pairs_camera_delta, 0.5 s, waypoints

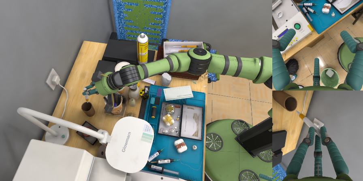R -202 5 804, -79 25 57, -43 45 -79, 16. L 390 336 633, -63 -7 77, 44 -85 29, 102. Camera 949, -3 -47 -88

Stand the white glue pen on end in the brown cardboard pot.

R: position x=-15 y=+23 z=+41 rotation rx=+0.5 ry=-0.3 rz=+0.1 grip=-16 | L: position x=+1 y=+0 z=+0 rotation rx=+0.0 ry=+0.0 rz=+0.1
